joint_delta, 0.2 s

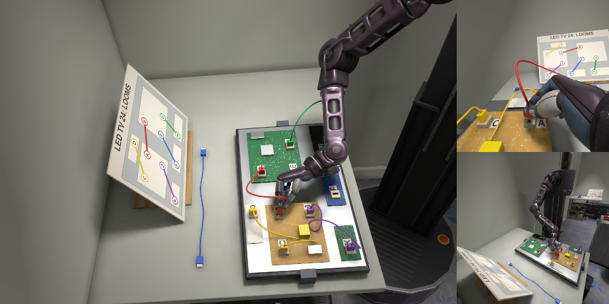R joints 9 40 -48 81 137 56 -17, 497 -309 103, 77 11 -63, 31 -93 21, 0, tips 13 33 105, 14 43 105, 6 38 53, -9 36 47, -18 35 42. Torso joints 883. Base. Camera 1019 -71 1040, -50 -38 -78, -55 83 -6

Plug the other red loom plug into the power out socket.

R530517495542638533352500t501513495i503487495m500500500r500500500l500500500 B500500500
